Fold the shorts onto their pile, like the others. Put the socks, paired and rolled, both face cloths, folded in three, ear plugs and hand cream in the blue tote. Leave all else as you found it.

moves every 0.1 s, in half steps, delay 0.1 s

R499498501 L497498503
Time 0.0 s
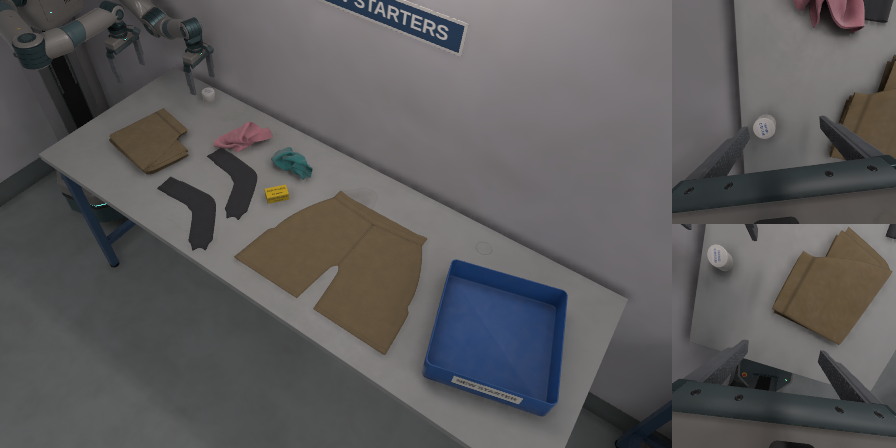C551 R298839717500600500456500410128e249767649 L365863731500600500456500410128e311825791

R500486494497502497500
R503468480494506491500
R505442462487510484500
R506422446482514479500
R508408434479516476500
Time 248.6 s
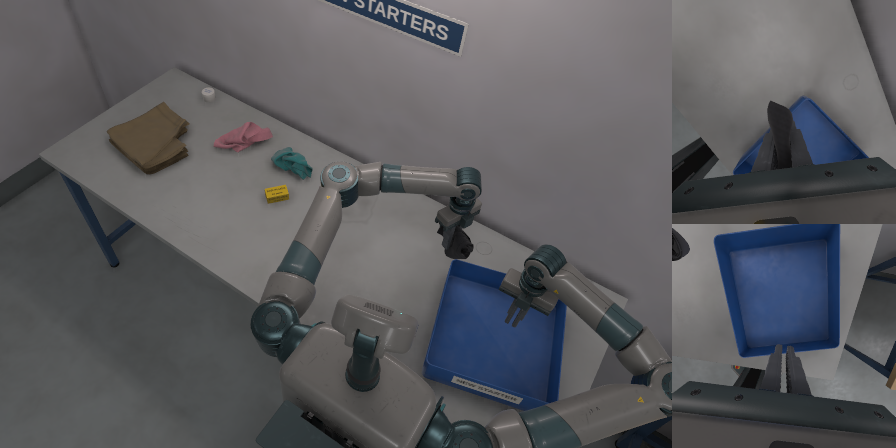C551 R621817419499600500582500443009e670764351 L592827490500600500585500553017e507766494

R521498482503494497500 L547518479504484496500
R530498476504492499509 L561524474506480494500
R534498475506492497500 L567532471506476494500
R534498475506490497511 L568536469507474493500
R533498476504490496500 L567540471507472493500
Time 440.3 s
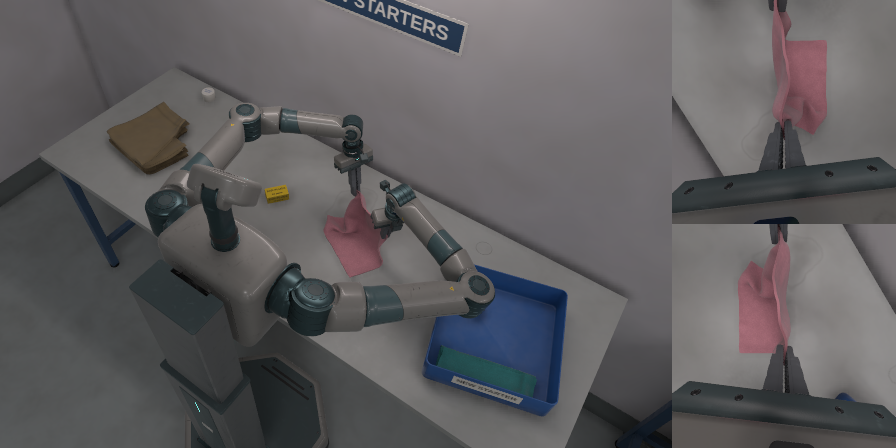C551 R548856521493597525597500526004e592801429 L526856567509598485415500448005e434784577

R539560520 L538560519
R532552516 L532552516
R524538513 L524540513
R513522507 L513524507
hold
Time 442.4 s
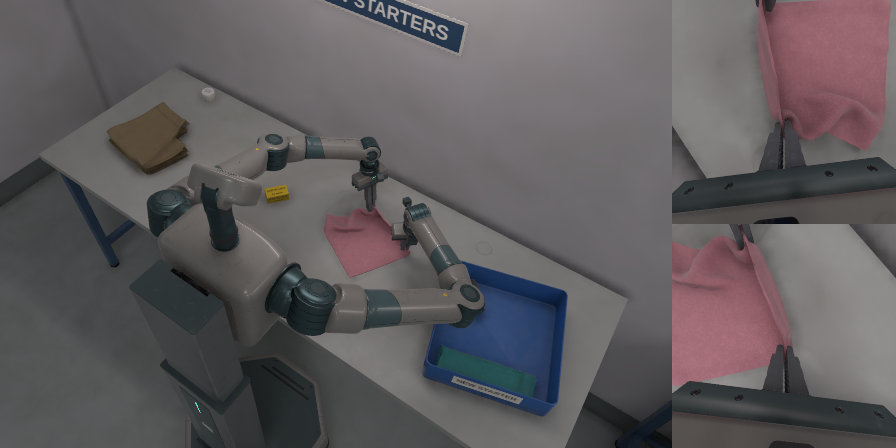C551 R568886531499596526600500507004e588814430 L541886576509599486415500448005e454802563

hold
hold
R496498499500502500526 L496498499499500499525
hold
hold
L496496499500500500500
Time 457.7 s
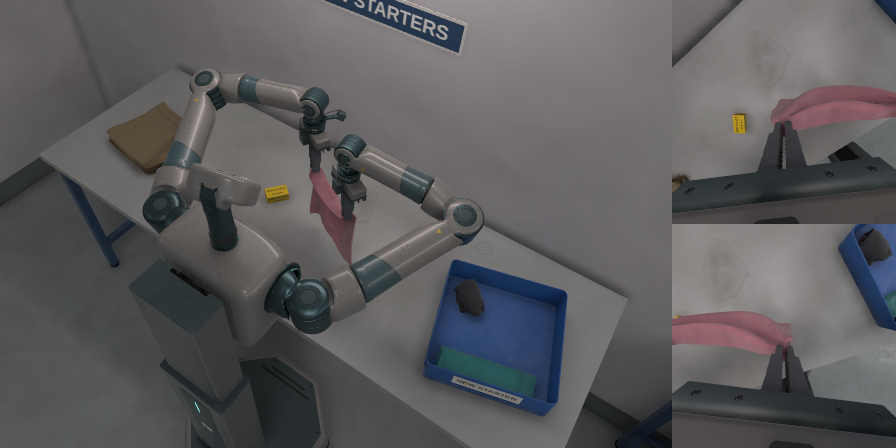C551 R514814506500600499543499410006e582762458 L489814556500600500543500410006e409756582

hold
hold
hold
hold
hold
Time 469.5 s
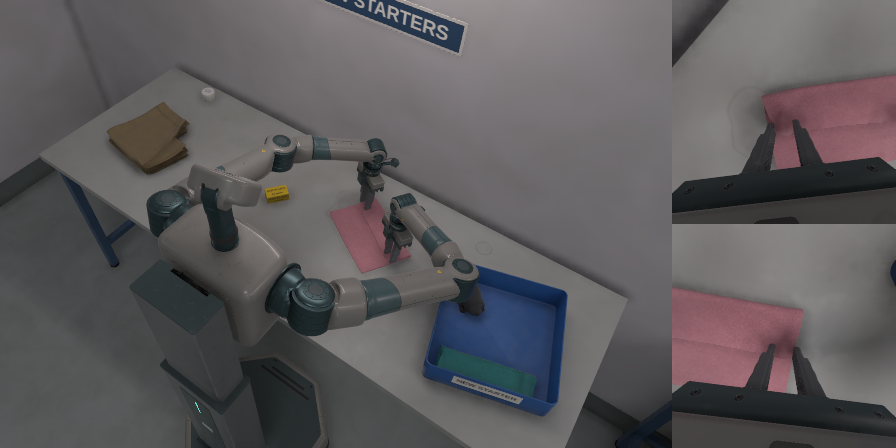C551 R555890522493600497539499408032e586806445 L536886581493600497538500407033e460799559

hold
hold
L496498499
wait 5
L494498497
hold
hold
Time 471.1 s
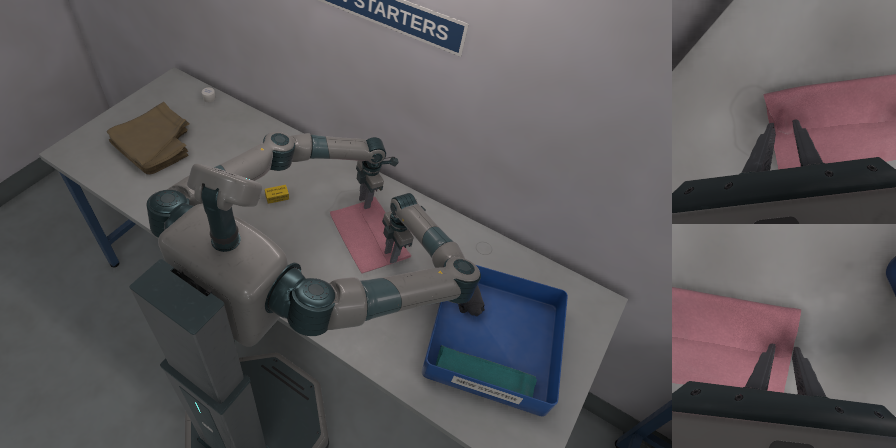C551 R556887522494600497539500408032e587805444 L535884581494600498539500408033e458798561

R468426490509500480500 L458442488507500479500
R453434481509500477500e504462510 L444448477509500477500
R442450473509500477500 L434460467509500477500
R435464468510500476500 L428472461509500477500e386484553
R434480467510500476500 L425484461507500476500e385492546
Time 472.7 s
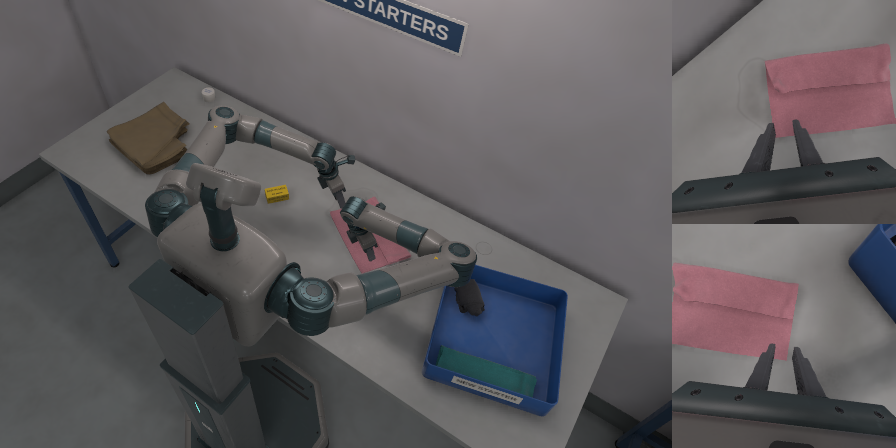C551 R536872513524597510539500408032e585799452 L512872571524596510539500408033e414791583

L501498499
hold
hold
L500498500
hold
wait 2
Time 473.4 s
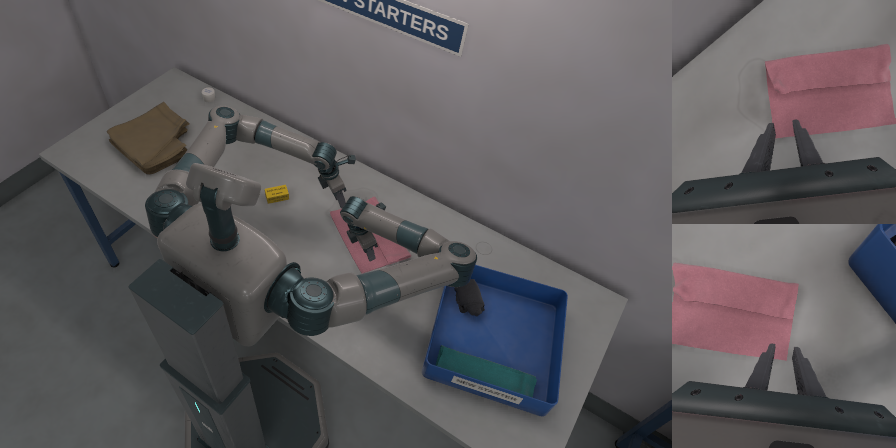C551 R536872513524597510539500408032e585799452 L513872571524596510539500408033e415791583

R493508499500500497500 L492508500
R489518497501500496500 L486518503501502499500
R482532498501502496500 L479532504501502496500
R480540497503502494500 L476542507503502494500
R482548498501502493500 L479550504501502493500
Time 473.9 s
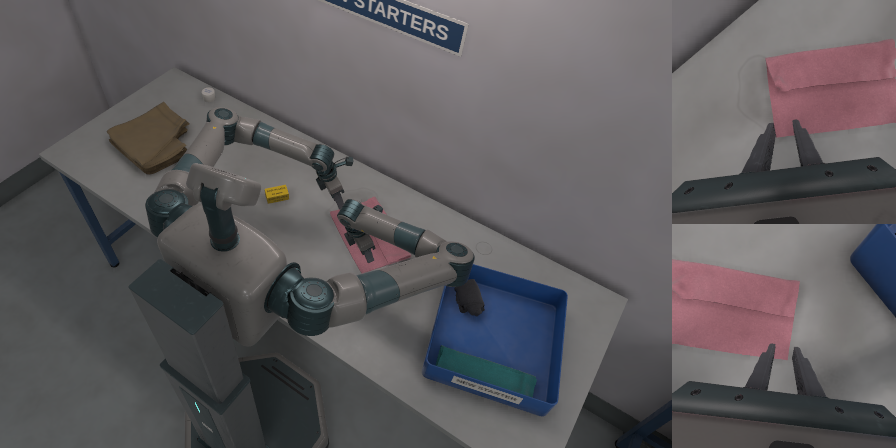C551 R534875513525596511538500408032e584801454 L511875572525596511538500408033e413793583

R486554497501500493500 L484552504503502494500
R493556499 L491556503e489530497
R496556499 L496556501501500496500
R500548500501500499500 L499548499
R501536499 L500536497
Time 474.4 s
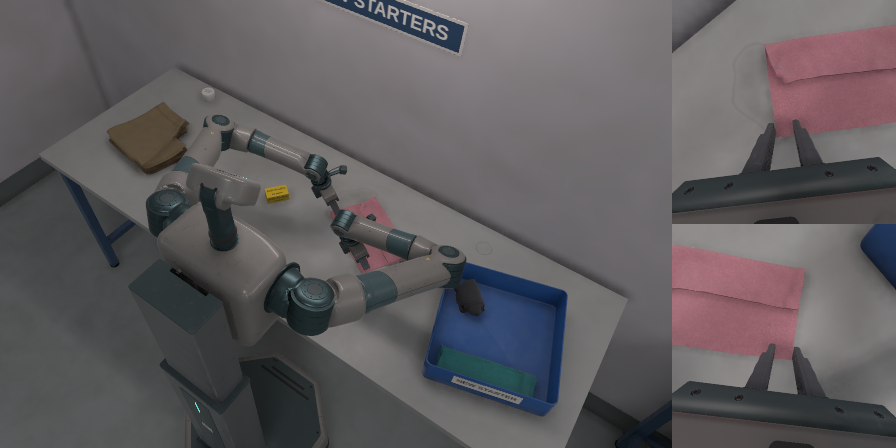C551 R532886513529595511538499407032e580808456 L508887573528595511538500407033e409799583

R499520499 L500520500
R499508499
L499502499
hold
hold
hold
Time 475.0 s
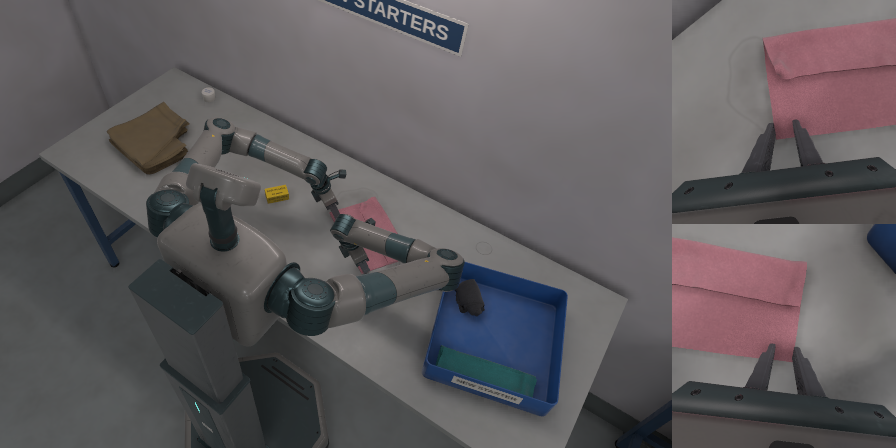C551 R532890513529595511538500407032e580811456 L508891573529595512538500407033e409803582

hold
hold
L500496497
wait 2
R499500499 L501500499
R501502499 L500502500
R501504499 L500504500
R501506499 L500504500
R501506499 L501504499
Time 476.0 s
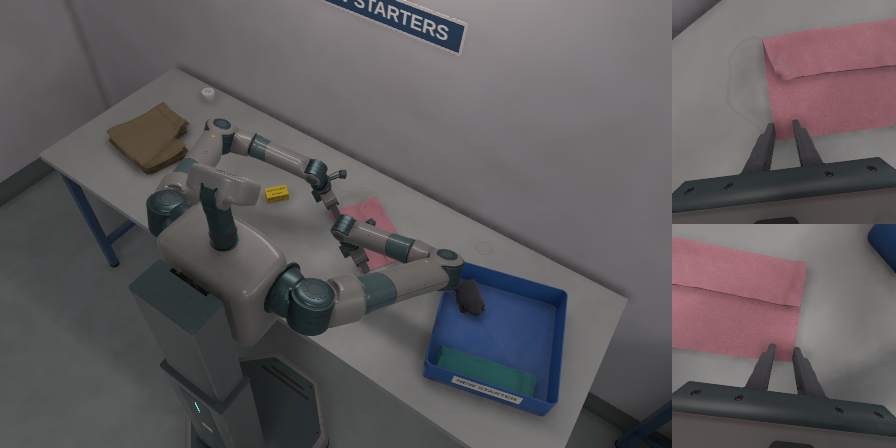C551 R532891513529595511538500407032e580811456 L509891573529595512538500407033e409803582

R501506499 L501506499
R501506499 L501506499
R501506499 L501506499
R503506500
hold
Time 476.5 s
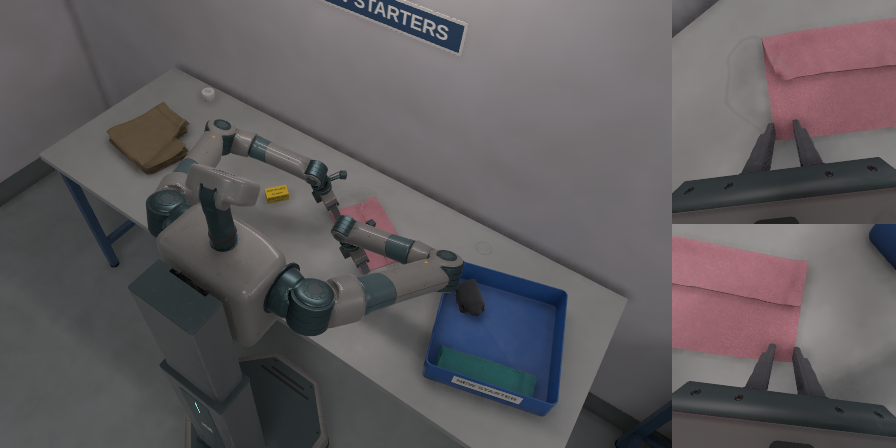C551 R533892513529595512538500407032e580812455 L509892573529595512538500407033e409803582

hold
R501506499500500500495 L500504500500500500495
R500504500 L500504497
R499504501500500500491 L501504496501500501493
R497504503
R497504503499500499496 L500504494501500501495
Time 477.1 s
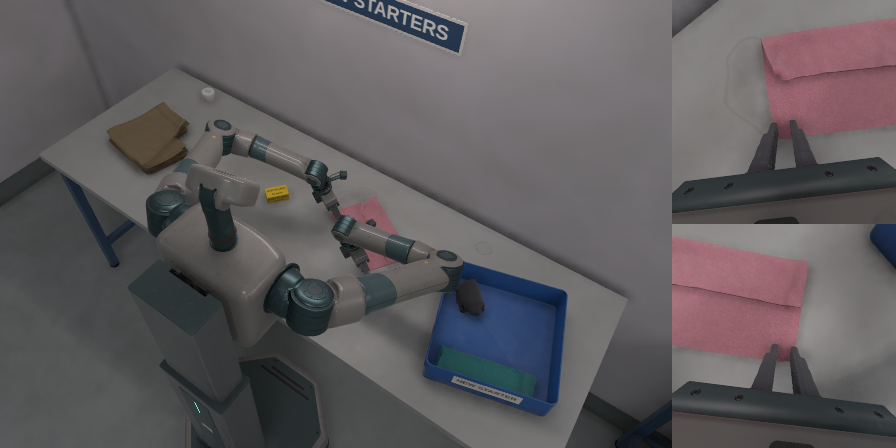C551 R533892513529595512538500407022e580812455 L509892573529595512537500407023e410804582

R499506504 L500504494
R497504503500500500495 L500504494500500500495
R497504503 L501506493
R497504503500500500495 L500506494500500500496
R497504503 L501504493
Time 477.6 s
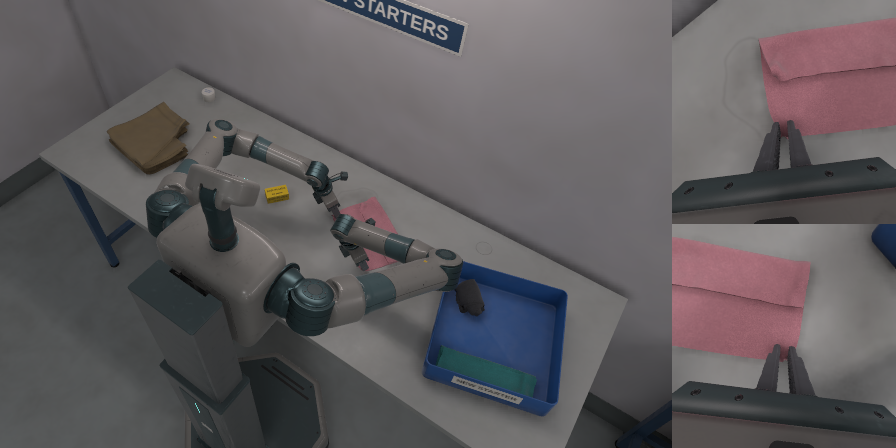C551 R532892514529595512538500407014e579812456 L510892572529595512537500407014e410804582

R497506503499500499497 L500504494500500500497
R499506504 L501504493
R497504503 L500506492
R499504504 L500506492
R499504504 L500504492
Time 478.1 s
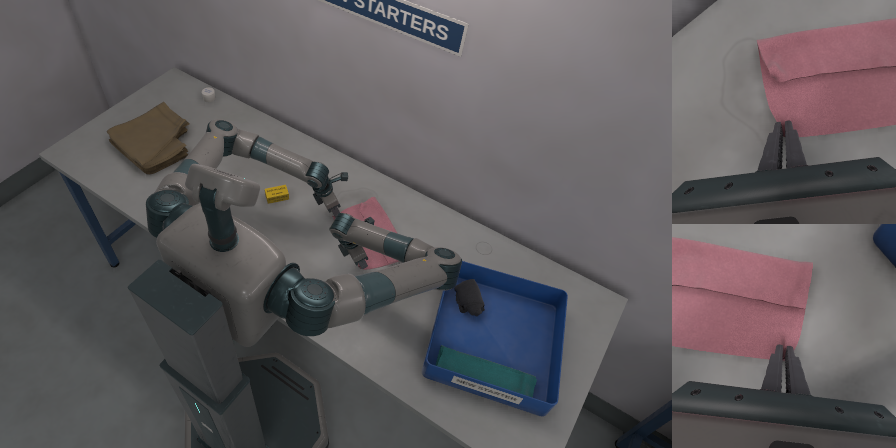C551 R532892515530595512538500407006e579812458 L510892571529595512537500407007e411804581

R497504503
L500506494
R497506500501500501495 L500506494
hold
R499504499
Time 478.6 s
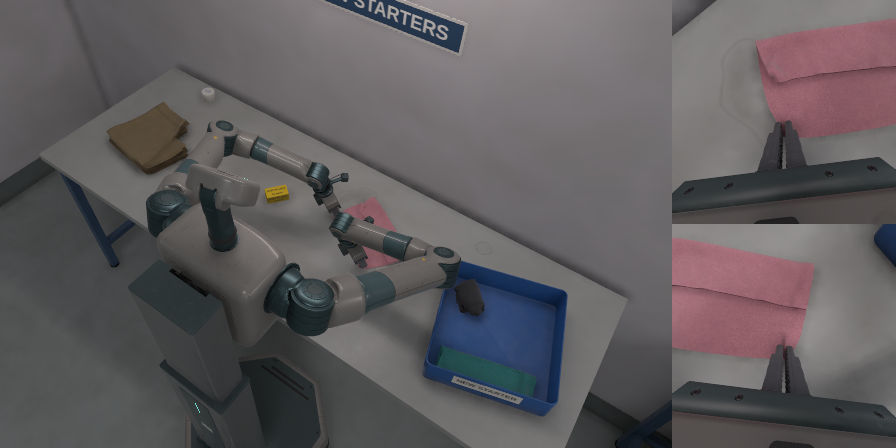C551 R532892516530595512538500407004e578812458 L510892571529595512537500407007e411804581

hold
hold
R499506499 L499504496499500501500
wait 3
R490502496497502503500 L490500493499500504500
R480498491496502507500 L480498489497500506500
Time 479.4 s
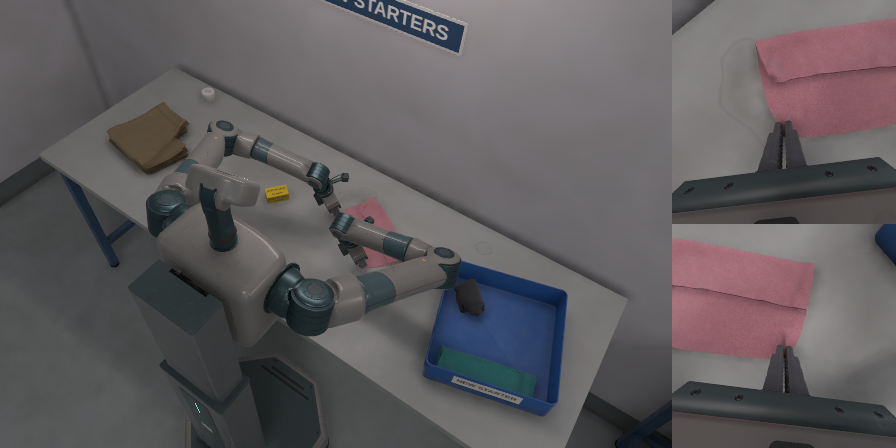C551 R532892516529595512538500407004e578812458 L511892570529595512537500407006e411804581

R466496486496500510500 L466494483497500508500
R455492480496500510500 L455492480497498508495
R449492477 L449492477
R448492476 L448492478499500504500
R449496477499500501500 L448496478
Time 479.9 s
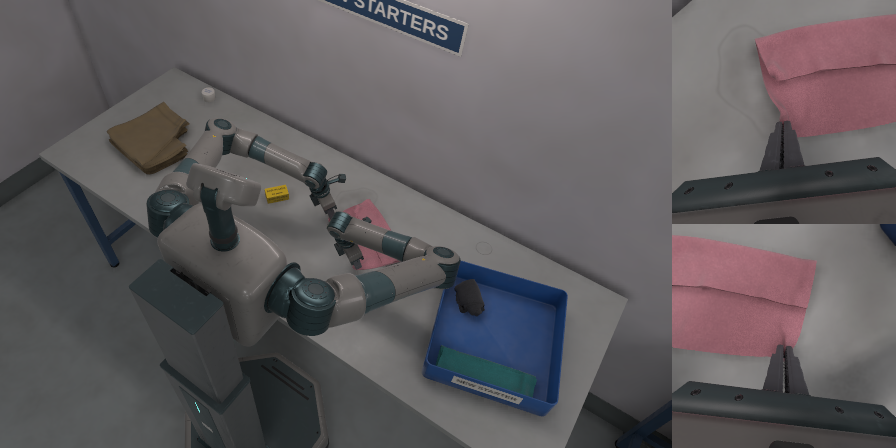C551 R526891514525596510537500407004e577813459 L504891568525596510538500408003e409803582

R449498480 L452496480
R458498483 L459498481
R468498487 L469498486
R482498490
L492500494
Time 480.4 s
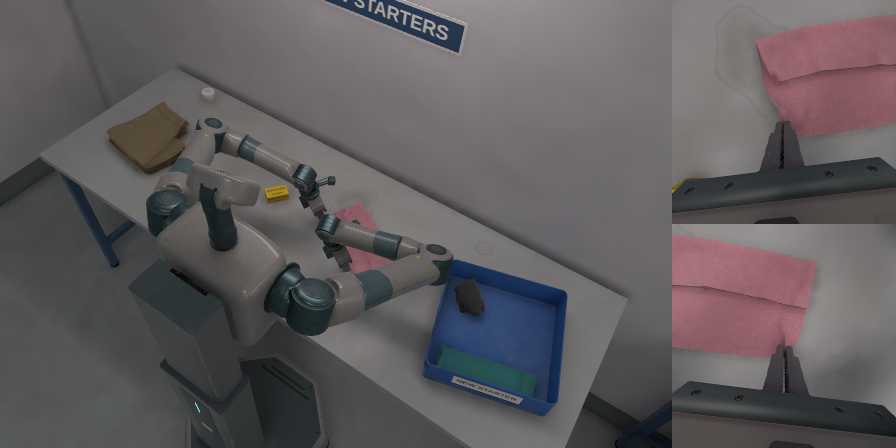C551 R516890510524597509537499407004e574815463 L495890564524597510538500407003e401803583

hold
L499498496
hold
hold
R503490500500500503500 L503488500499500501500
R508480503500500506500 L508478503499500504500
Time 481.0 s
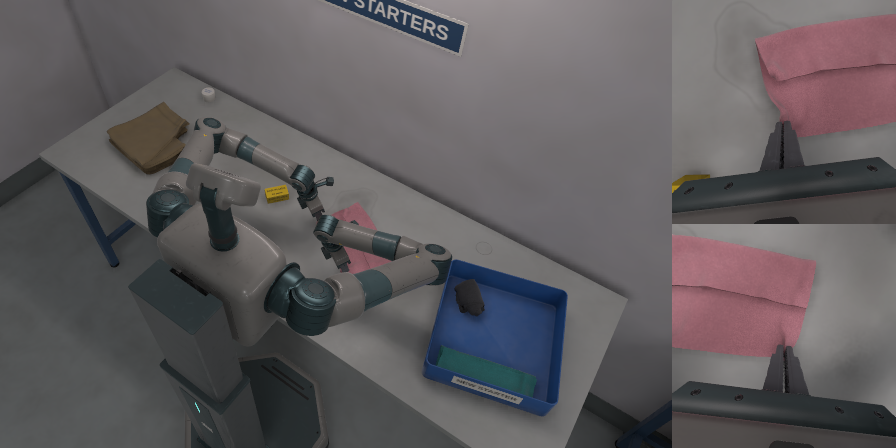C551 R516890510524597509537499407004e573816464 L494890564524597510538500407003e401803583

R517466506499500510500 L517466506497500506500e528470503
R521460507497500511500 L524458507497498508500
R525456509494500514500 L528456509496498510500
R530456510494500514500 L530454510496500513500
R531458512494500517500 L531458512496500513500
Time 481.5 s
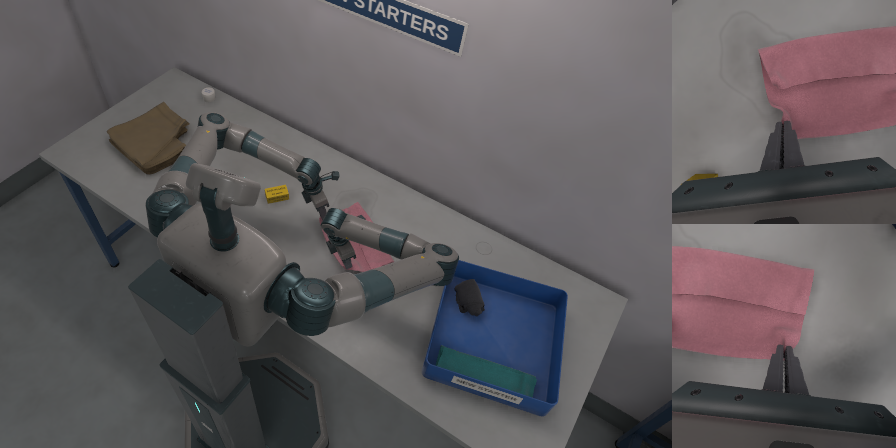C551 R519885511518598508538500407004e577811460 L498884565520598508538500407003e405798584

R534460512493500518500 L535458513496500513500
R537464514494500520500 L539466514494500514500
R539470514493500521500 L541470516493500516500
R544476516491500523500 L542476517494500517500
R545482517491500523500 L545480517494500517500
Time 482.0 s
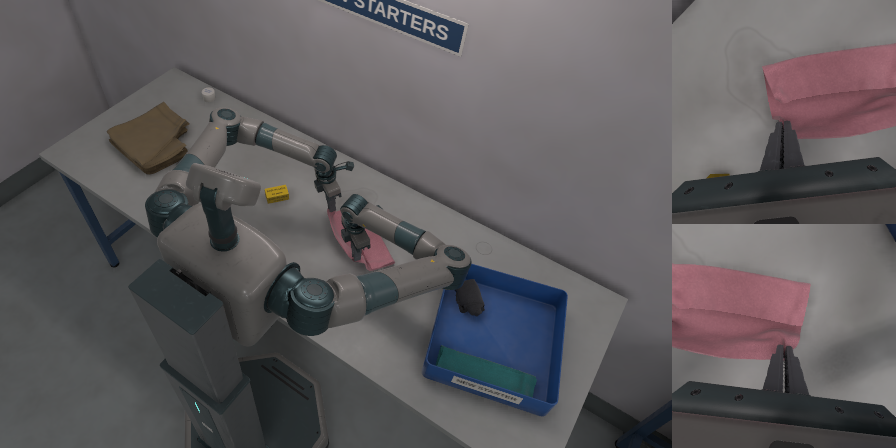C551 R526877514505600503538500407004e583805453 L505877568510599504538500407003e417792582

R545488517491500523500 L547486519494500517500
R545496517491500523500 L547494519494500517500
R544506516491500523500 L545504517494500517500
R542514517493500521500 L544514516496500516500
R541522516491500520500 L541520516496500516500
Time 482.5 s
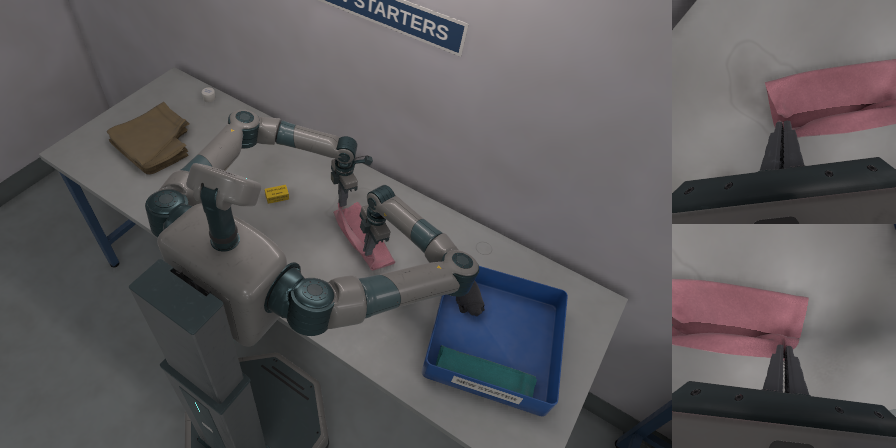C551 R535876517489599496538500407004e586803447 L515875572498600499538500407003e432791577

R538526516491500520500 L541524516496500516500
R537528514491500520500 L538528516494500514500
R537530514493500518500 L538530516494500514500
R535530516494500517500 L537532514496500513500
R532532513494500517500 L535532513496500513500
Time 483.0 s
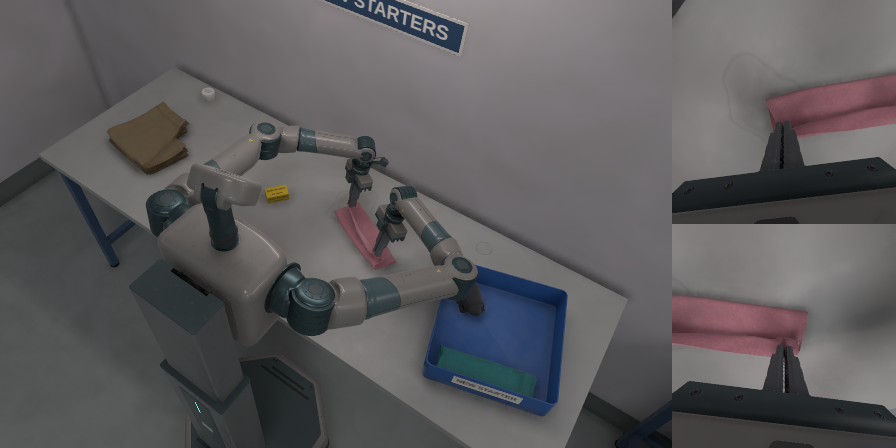C551 R544881521474596490538500407004e585807447 L523881576487599494538499407003e449796568

R527530510494500514500 L527528510499500510500
R518524507496500510500 L518522507500500508500
R510512504497500506500
hold
R500500500 L496500499
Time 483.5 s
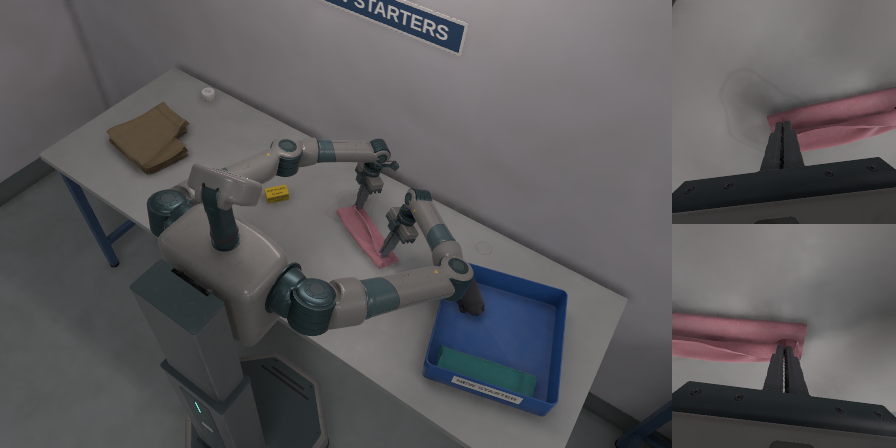C551 R549887523465593486538500407004e583810449 L530886578479597491538500407003e465800555

hold
hold
hold
L496498499
hold
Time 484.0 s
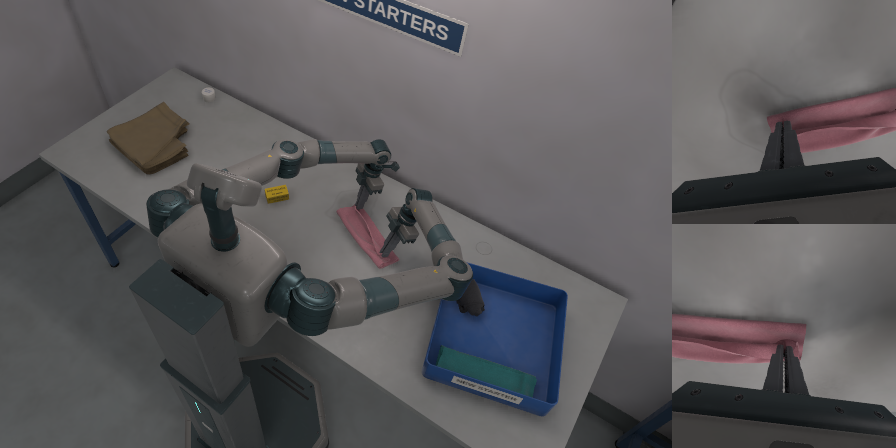C551 R549887523465593486538500407004e583811449 L530886578479597492538500407003e465801554

R496498499
R494498497
R489498494
R483496491
R479496490
R477494489
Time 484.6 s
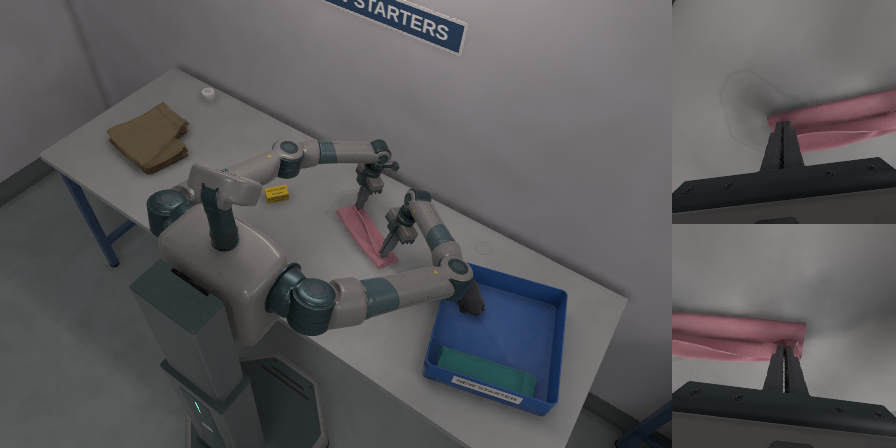C551 R548887522465593486538500407004e583811448 L530886578479597492538500407003e466801554

R476496487
R480496489
R485496490
R489496494
hold
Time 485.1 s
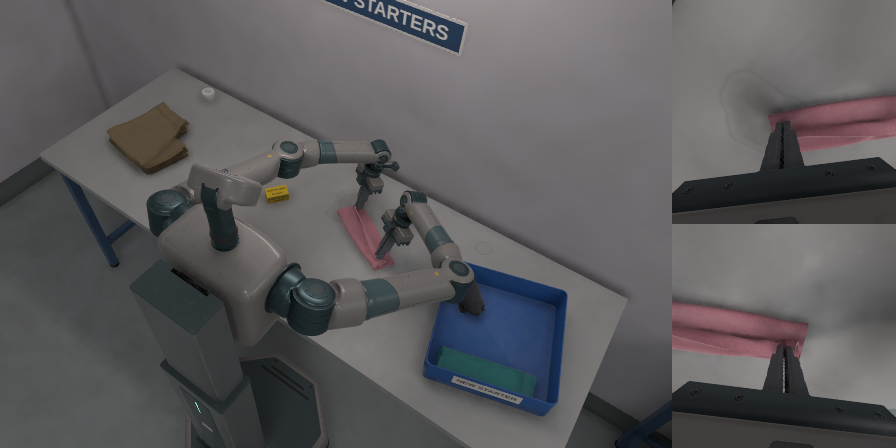C551 R545886520465593486538500407004e584811447 L530886578479597492538500407003e465801554

hold
hold
R500498494500500500513 L493498501500500500515
R501498490500500500525 L490496507500500500527
R503498486 L489496511
R503498486500500500506 L490496513500500500505
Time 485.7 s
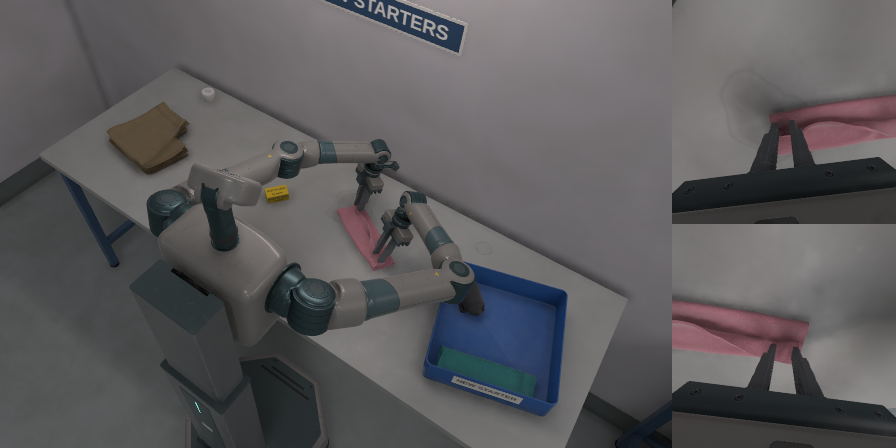C551 R544886520465593486537500407029e584811446 L529886578479597492538500407030e465801554

R503498486 L491498511
R501498490 L493498507
hold
hold
hold
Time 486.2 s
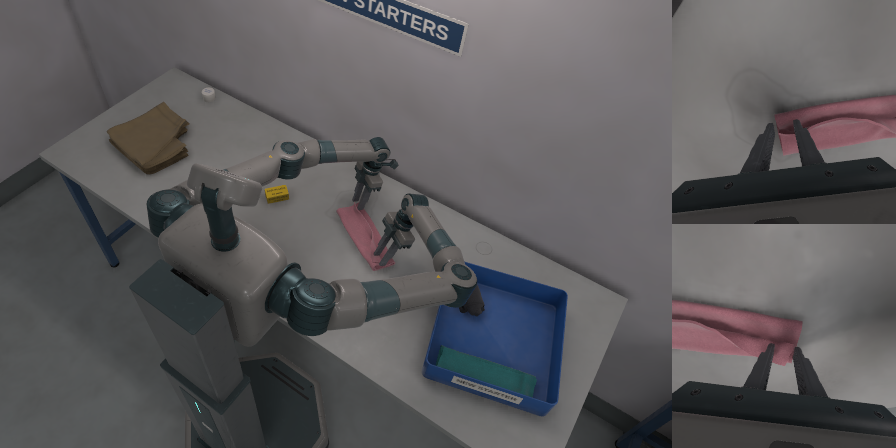C551 R545886517465593486537500407035e585811444 L529886581479597492538500407035e466801553

hold
hold
L492498497
L489496497
hold
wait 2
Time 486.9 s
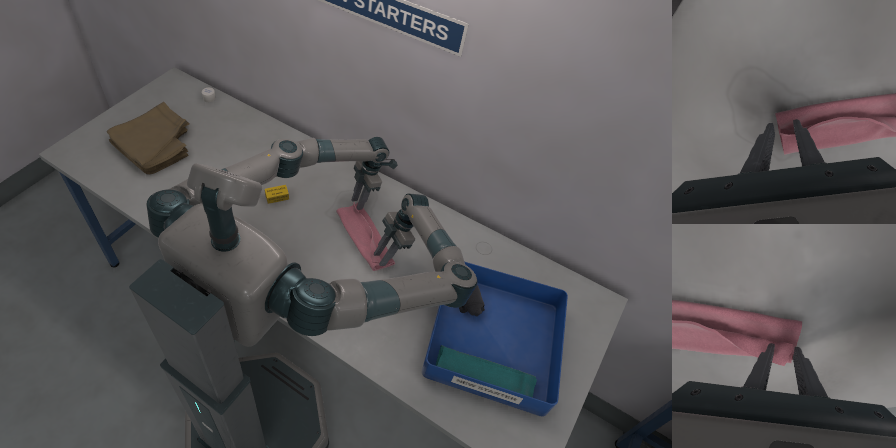C551 R545886517465593486537500407035e585811444 L528886581479597492538500407035e465801555

hold
R503488500 L499490499
R510478501 L500482500
R517464506 L500468500
R520456509501498499503 L501462499500498497503
R517454509506498489500 L499458496501496493500e480472525
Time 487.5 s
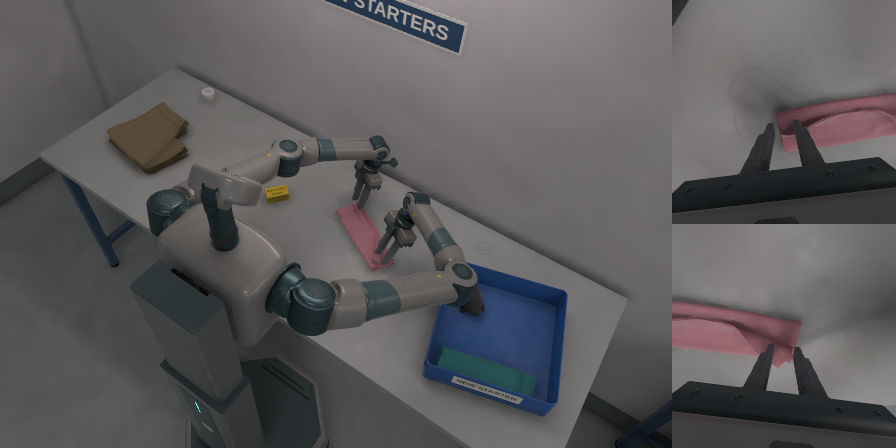C551 R547884518465593486538500407035e586809444 L528884581479597492538500407035e465800555

R511458509510496479505 L496460496504496487503
R504464507514494469500 L487462490507494482500
R499468507514494463504 L479466481509494477504
R494472511517494461500 L472470474509494477500
R490478513516494462500 L466474469509494477500
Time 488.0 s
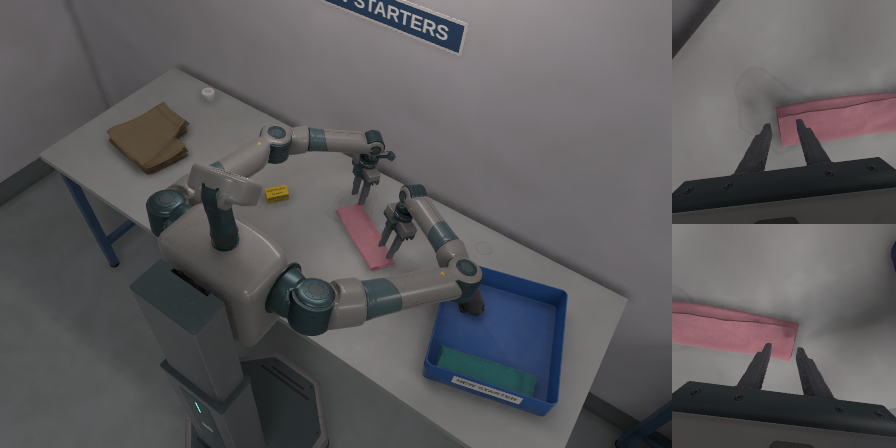C551 R550876519479597492540501408045e587803443 L528877580487599495540501409045e454793565

R489484511514494469500 L471480470506494480500
R490490510510496479500e496482521 L475486474503496486500
R493494507506498486500e497488514
hold
L494498497
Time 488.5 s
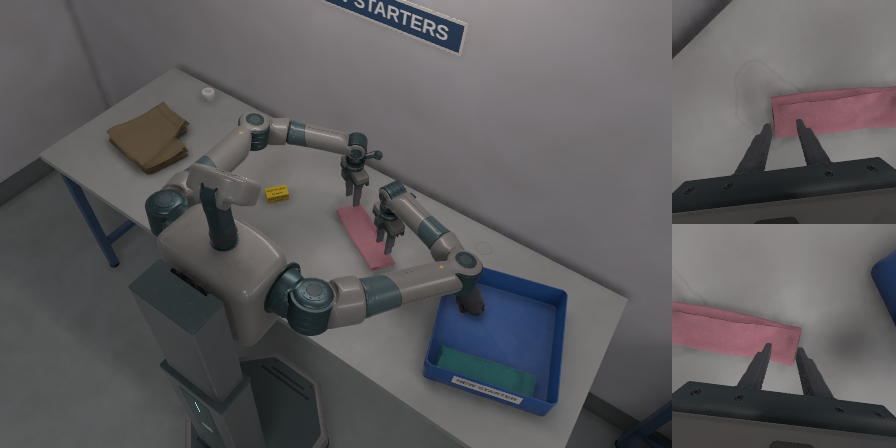C551 R548873522499600500543501410045e587799446 L523873575500600500543500410045e439790575

hold
R497498497
hold
hold
L499498499
L501500499
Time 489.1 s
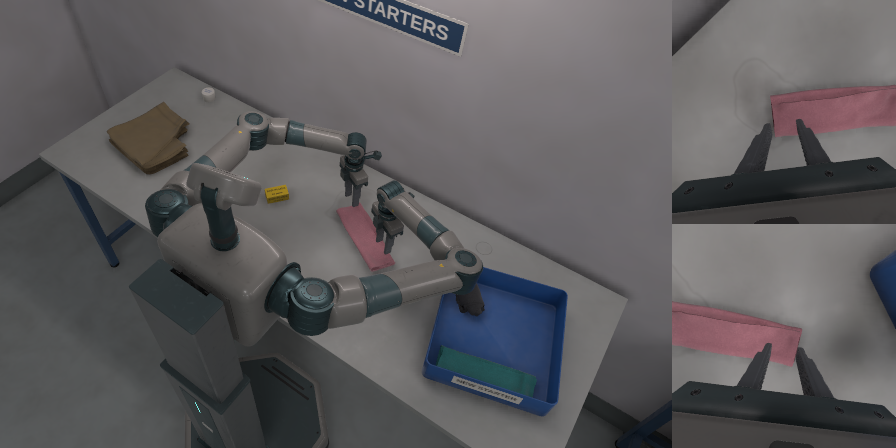C551 R548873522500600500543500410045e587799446 L522873575500600499543499410045e438790575

hold
hold
hold
hold
R494506497 L497506497501500499500
R490516496500502500500 L499514496501502499500
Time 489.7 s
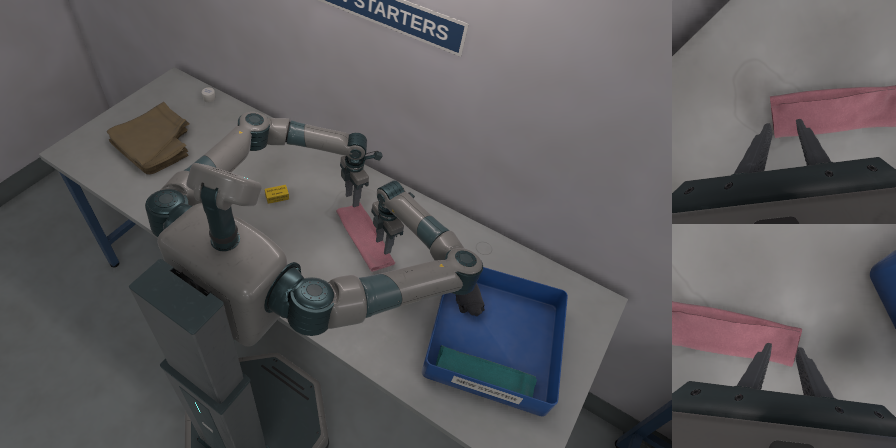C551 R548873522500600500543500410045e587799446 L523874575500600499543499410045e439790575

R486528494500504500500 L500526494501504499500
R484536496500506500500 L501534493501506499500
R487542496500506500500 L501538493501506499500
R489544497500506500500 L501542493500506500500
R493546499 L500542494e510522490
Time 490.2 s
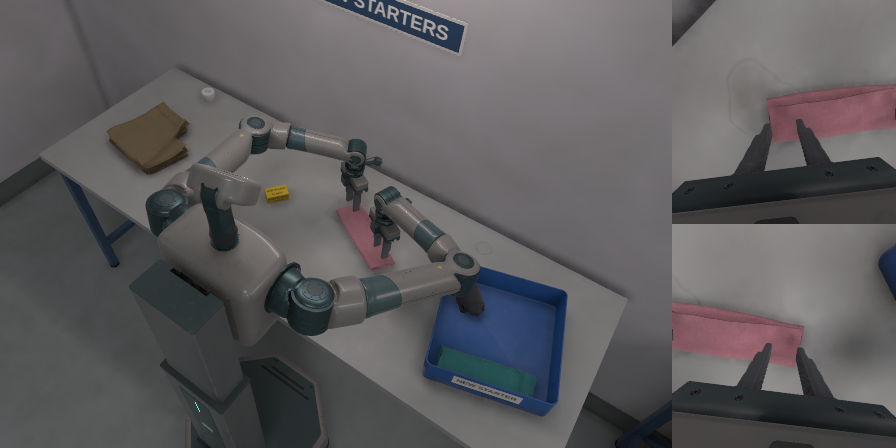C551 R546880521500600500541500409045e586802447 L523880574501600500541500409045e439794574

R496544499 L499542496
R499538499500502500500 L500534497
R499530499 L499526499
L499514499
hold
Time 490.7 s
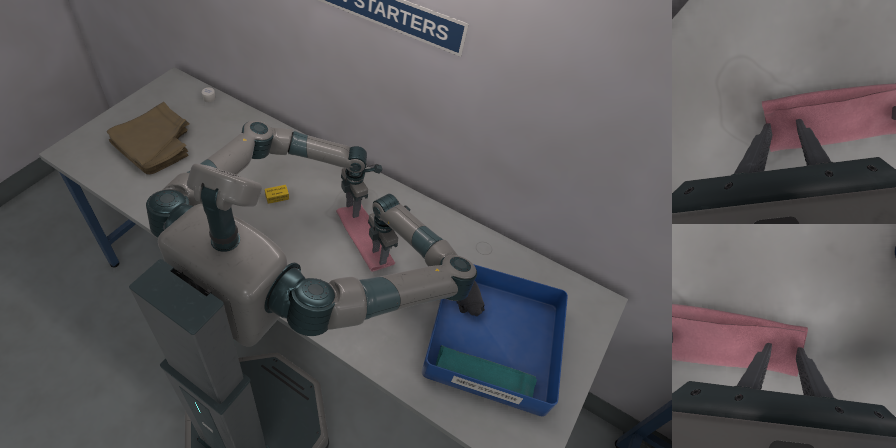C551 R546888521500600500539500408045e585807447 L524887573500600500540500408045e441798573

hold
hold
R499500499
R499502499 L499502499
R499504499 L499504499
R499506499 L499508499
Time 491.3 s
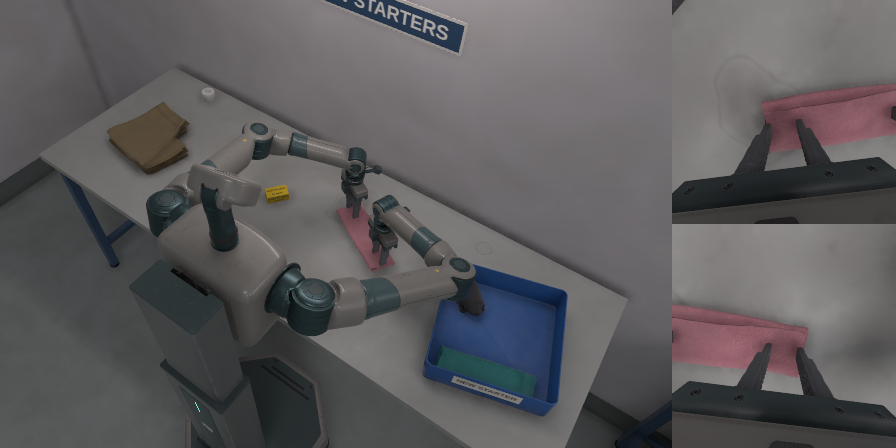C551 R546889521500600500539500408045e585808447 L524888573500600500540500408045e441798572

R499508499 L497508500
R499508499 L497508500
R499510499 L497508500
R497510500 L497508497
L497508497
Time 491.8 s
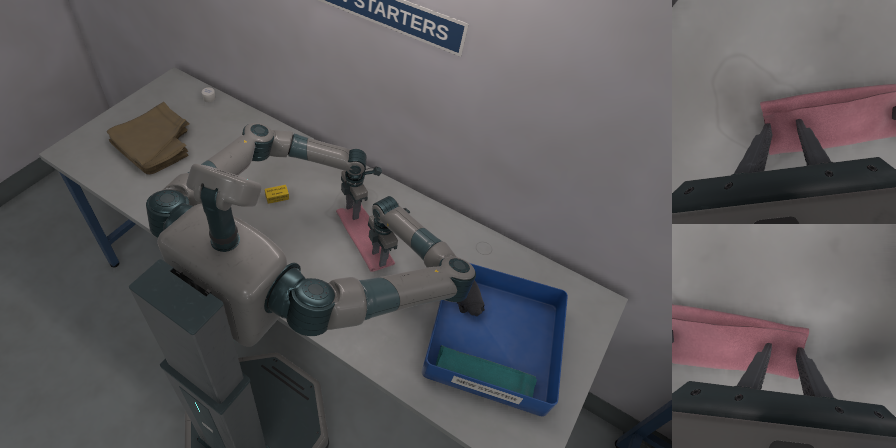C551 R546891521500600500539500408045e585809447 L524890573500600500539500408045e441800572

R499504499 L497508500
L497506500
R499504499
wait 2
R497504500500500500496 L499504499500500500496
R496506501 L497506497
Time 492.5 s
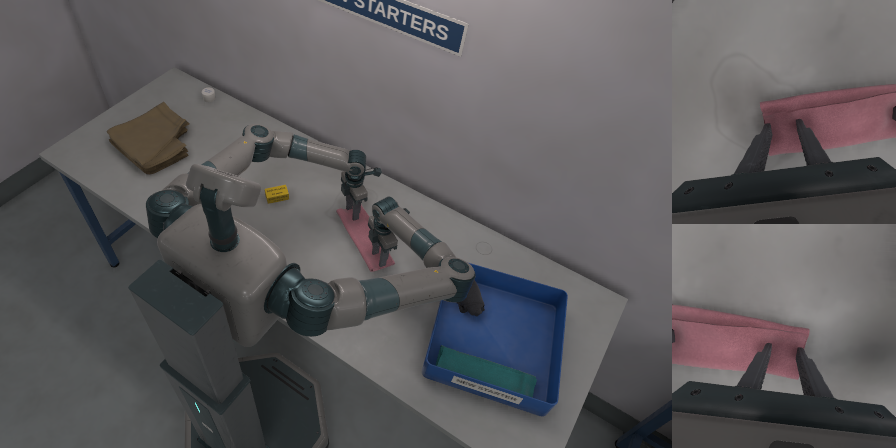C551 R546891521500600500539500408044e585809447 L524891573500600500539500408045e441800572

R496506501500500500494 L499506496500500500490
R494504503 L499504496
R497504503500500500494 L499504496501500501495
R496506504 L499506493
R496506504499500501494 L499506493501500501494
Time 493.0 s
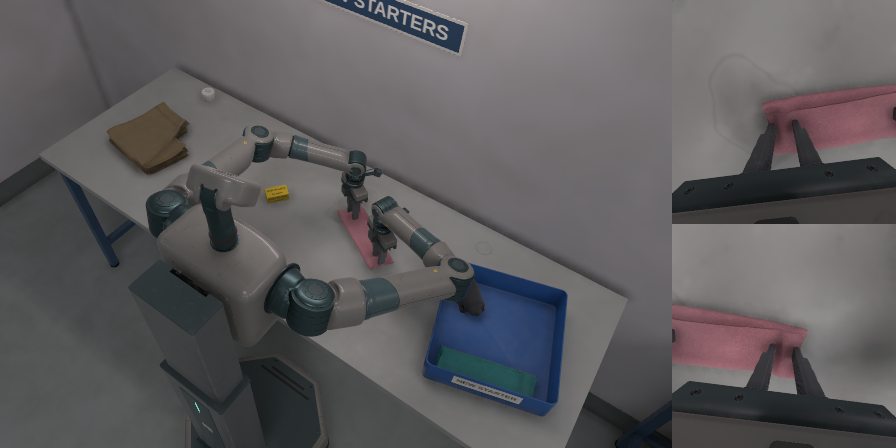C551 R545891522500600500539500408031e584809447 L524891573500600500539500408031e441801572

L499506493
R496506504500500500494 L499506496500500500494
L500506494
R496506504499500499493 L499506496500500500493
R496504504 L499506493
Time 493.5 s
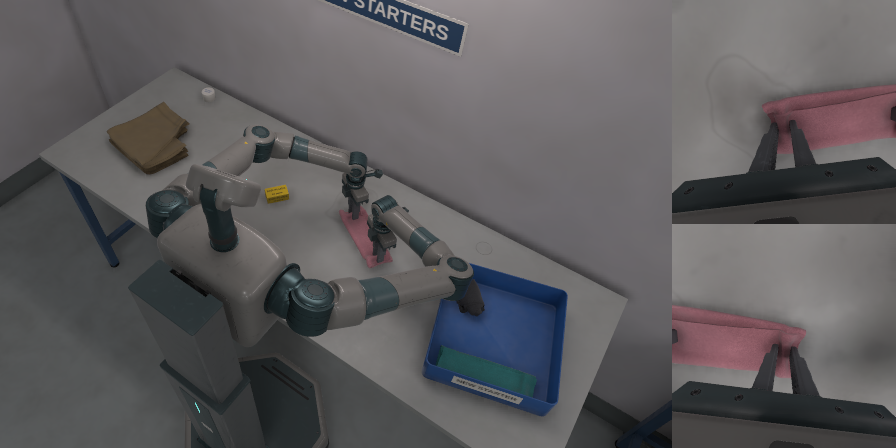C551 R545891523500600501539501408017e584809448 L525891571501600500539500408018e442801571

R496506504499500501493 L497508494500500500493
R496506504500500500500 L499508493
R494506503500500500493 L499506493500500500493
R496506504
R496506504500500500494 L499508493500500500493
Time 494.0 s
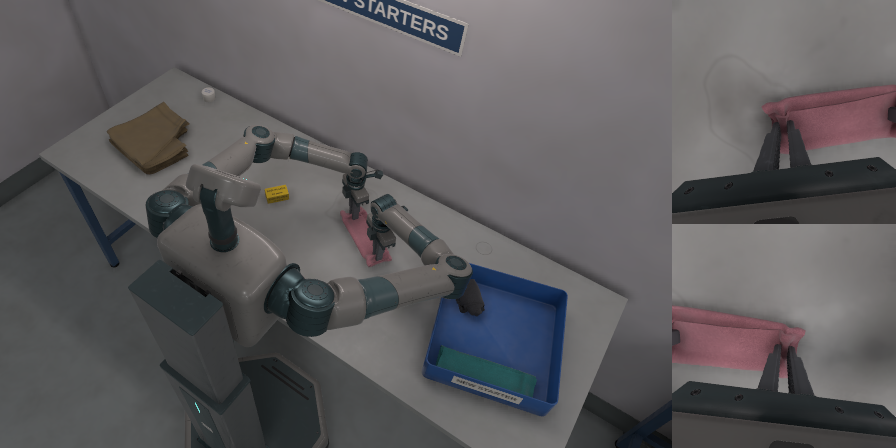C551 R544891524500600500539500408012e583809450 L525891570501600500539500408013e442801571

R496506504500500500494 L499508493500500500493
R496504504500500500494 L499506493500500500494
hold
R496506501
L499508496
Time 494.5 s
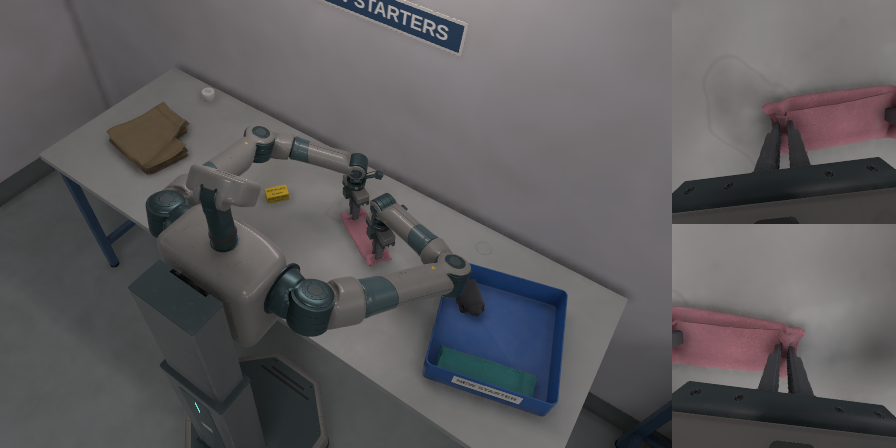C551 R544891525500600500539500408012e583809451 L525891570501600501539500408013e442801571

hold
L499506496
R497504500
hold
R497506500
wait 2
R497496500 L497498497
R497484500 L497486497499502501500
R497470500 L497472497
R497458500 L497458497
